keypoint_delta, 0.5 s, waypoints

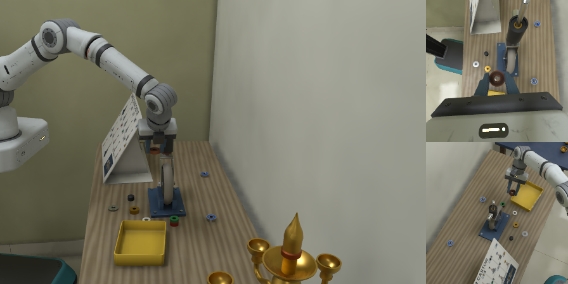R -153 507 1239, -13 86 49, 96 0 27, 33. Camera 767, 2 36 93, 100 -6 0

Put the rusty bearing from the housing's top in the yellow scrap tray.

R467650378556501516494501490
